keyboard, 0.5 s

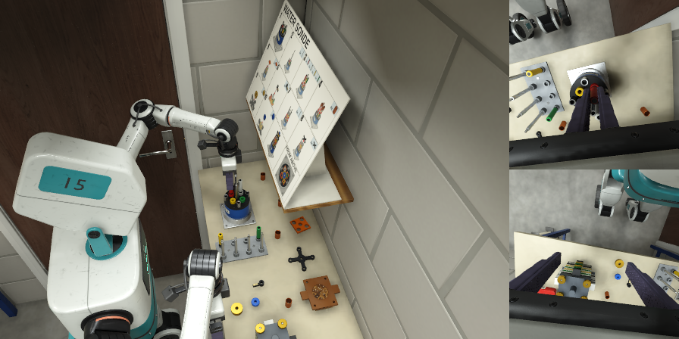R -98 992 436, 0 100 0, -25 0 97, 128. L -85 1093 981, 0 100 1, -12 -1 99, 14. Base. Camera 1254, 0 72 70, 100 -1 0

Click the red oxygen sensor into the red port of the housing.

L> f5 x14
